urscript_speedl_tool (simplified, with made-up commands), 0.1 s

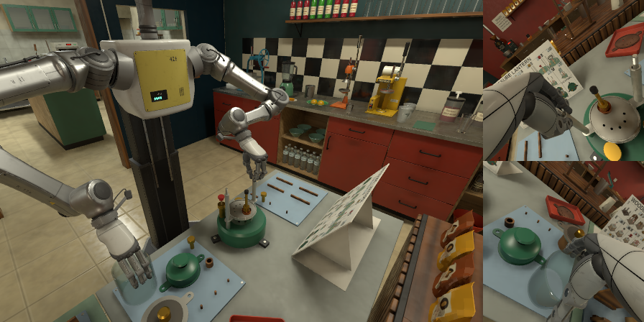R -319 588 442, -3 100 4, 74 5 -67, 104, tips 8 -15 131, 27 117 130, 7 119 130, -12 119 127. L 48 479 741, 3 100 -4, -74 5 67, 5, tips 17 -38 133, 25 -59 135, 7 -60 135, -11 -47 60. Base. Camera 700, 0 48 88, 100 0 0

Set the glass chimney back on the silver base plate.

right: speedl(in_tool([0.000, 0.000, 0.000, 0.00, 0.00, 0.00]), a=5)
right: rq_move(18)
right: set_thumb([0.012, 0.083, 0.026])
right: set_index([0.002, -0.034, 0.005])
right: set_middle([-0.010, -0.027, 0.002])
right: set_ring([-0.022, -0.035, 0.005])
left: speedl(in_tool([0.000, 0.000, 0.000, 0.00, 0.00, 0.00]), a=5)
left: rq_move(255)
left: set_thumb([0.000, 0.000, 0.000])
left: set_index([0.000, 0.000, 0.000])
left: set_middle([0.000, 0.000, 0.000])
left: set_ring([0.000, 0.000, 0.000])
set_base([0.000, 0.000, 0.00])
